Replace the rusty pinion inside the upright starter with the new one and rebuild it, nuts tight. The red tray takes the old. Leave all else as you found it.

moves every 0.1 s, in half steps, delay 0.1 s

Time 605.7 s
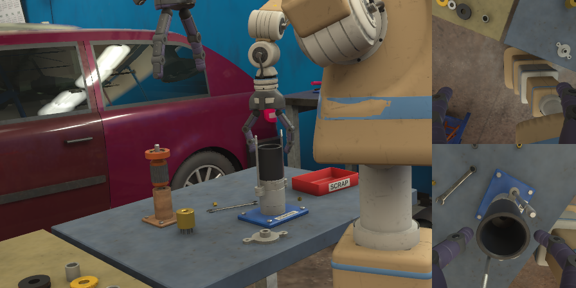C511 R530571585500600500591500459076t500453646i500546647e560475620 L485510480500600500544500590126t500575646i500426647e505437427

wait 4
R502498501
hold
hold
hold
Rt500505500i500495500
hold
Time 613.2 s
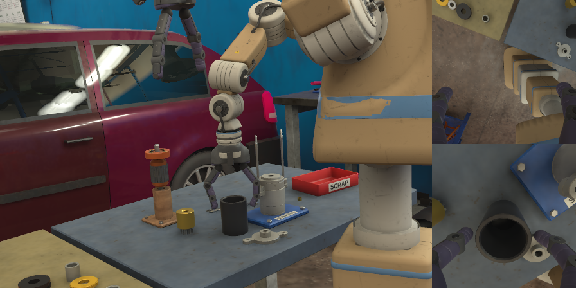C511 R504598562500600500600500497077t500453646i500546647e536492591 L484510480500600500544500590126t500575646i500426647e504437426

R504466501
R504468501
R502478501
hold
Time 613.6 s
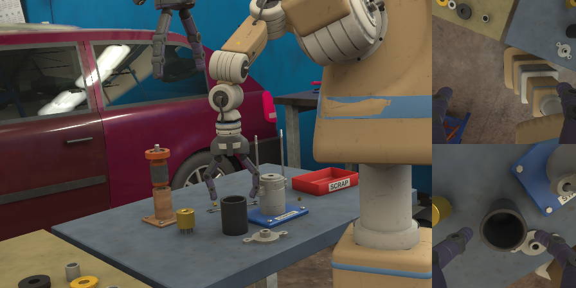C511 R505591563500600500600500497077t500453646i500546647e536488592 L485510480500600500544500590126t500575646i500426647e504437426

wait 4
R504498501
hold
hold
hold
R504482501t500499500i500501500
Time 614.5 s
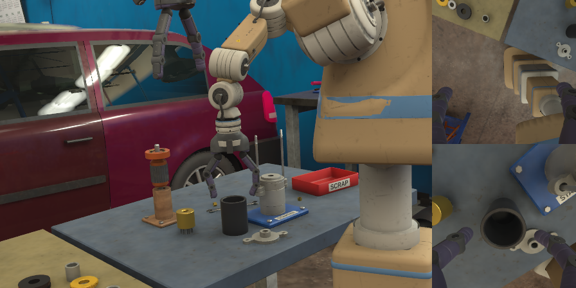C511 R505591563500600500600500497077t500453646i500546647e536488592 L485510480500600500544500590126t500575646i500426647e504437426

R506460502500502500500
R512434508500510500500
R523418519500520500500
R545434539500526500500
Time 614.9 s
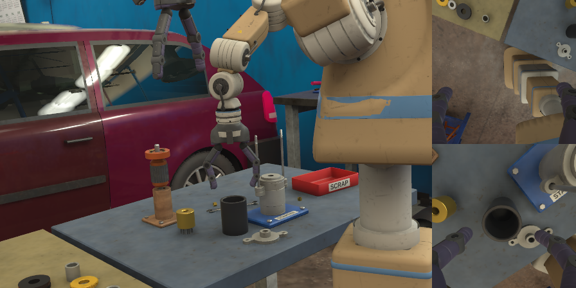C511 R506581564500600500600500492078t500452646i500547647e540479597 L484510480500600500544500590126t500575646i500426647e504437426

R568460558500528500500
R582482567500530500500e558482576
R583498570501530498500e559492572
R575522563499526497500e550512562
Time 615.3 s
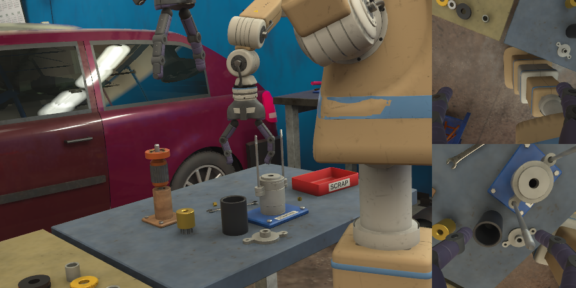C511 R522574578499600500595501468078t500452646i500547647e552475612 L485510480500600500544500590126t500575646i500426647e505437427

R560542551499522497500e537530551
R537558528501512498500
R514564507
R503554499
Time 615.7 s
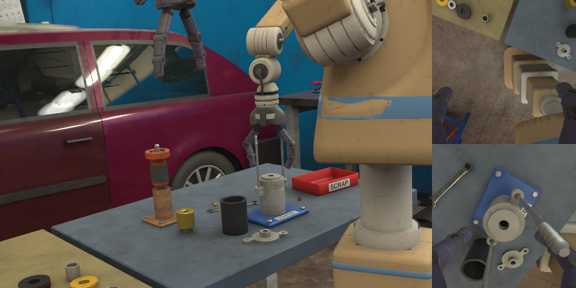C511 R531584585500600500591500459078t500452646i500547647e556483619 L485510480500600500544500590126t500575646i500426647e505437427

R501536498
R503516499e499522504
R503504499
hold
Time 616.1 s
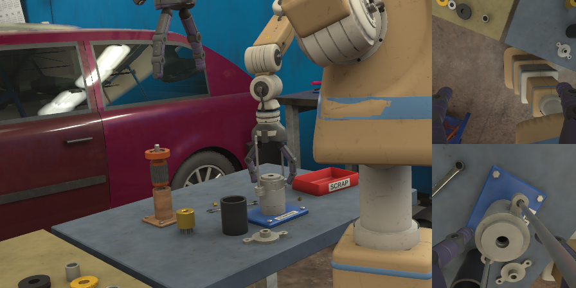C511 R531591585500600500591500459078t500452646i500547647e555488620 L485510480500600500544500590126t500575646i500426647e505438427

hold
hold
hold
R501496498
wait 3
Rt500505500i500495500
hold
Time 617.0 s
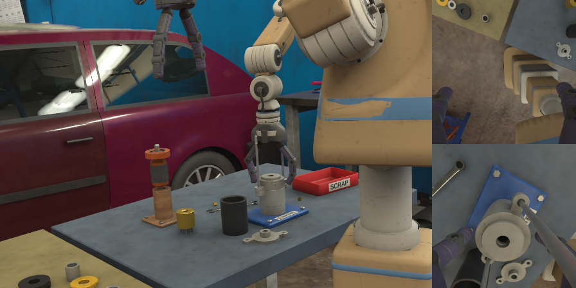C511 R530591585500600500591500459077t500453646i500546647e555488619 L485510480500600500544500590126t500575646i500426647e505438427

Ri500495500
Rt500505500i500495500
Ri500495500
Rt500505500i500495500
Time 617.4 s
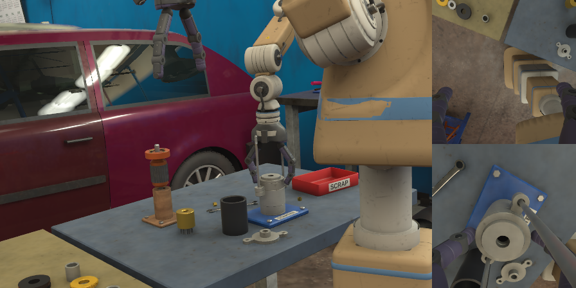C511 R530591585500600500591500459065t500459646i500540647e555488619 L485510480500600500544500590126t500575646i500426647e505438427

Rt500499500i500495500
Rt500503500i500494500
Rt500511499i500484498
Rt500519497i500475495
Rt500519496i500474493
Rt500521496i500472493
